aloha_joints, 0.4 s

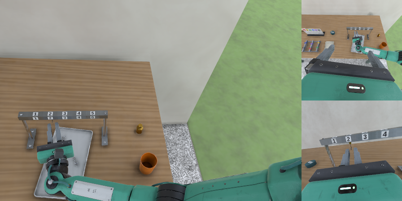R joints 28 -8 -13 42 -108 -61 -66, 763 -227 120, 75 -66 9, -66 -75 1, 14. L joints 46 34 -34 125 -121 80 2, 566 89 458, 49 -60 -63, -83 -54 -13, 110. Torso joints 837. Camera 327 65 902, 21 -61 -77, -85 -50 16
[0.810, 0.600, -0.592, 2.178, -2.107, 1.398, 0.027, 1.00, 0.493, -0.147, -0.230, 0.733, -1.884, -1.064, -1.151, 0.13, 0.837]

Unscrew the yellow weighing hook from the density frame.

[0.808, 0.602, -0.591, 2.176, -2.106, 1.395, 0.024, 1.00, 0.324, 0.254, -0.508, 1.119, -1.914, -0.519, -0.821, 0.13, 0.837]
